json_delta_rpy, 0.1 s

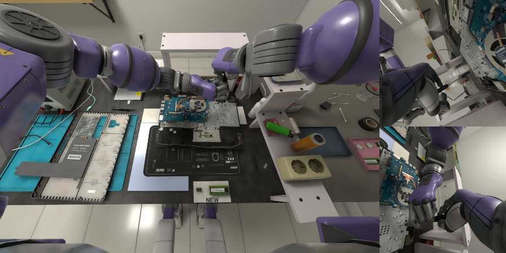R 518 -128 190, 42 -34 -84, 65 76 1, 4, tips 14 37 124, 24 58 126, 6 54 125, -10 43 56. L 524 -133 140, 53 -84 -15, 84 54 -2, 9, tips 18 -30 106, 18 -65 108, 6 -43 73, -10 -41 65. Base. Head 0 63. Camera 164 0 500, 45 0 -89, 0 -100 0

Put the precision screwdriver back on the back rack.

{"right": {"position": {"x": -0.1, "y": -0.4, "z": -0.3}, "rotation": {"roll": 0.4, "pitch": 0.2, "yaw": 7.6}, "grip": 0.00}, "left": {"middle": {"middle_x": 0.1, "middle_y": -1.0, "middle_z": 1.3}}}
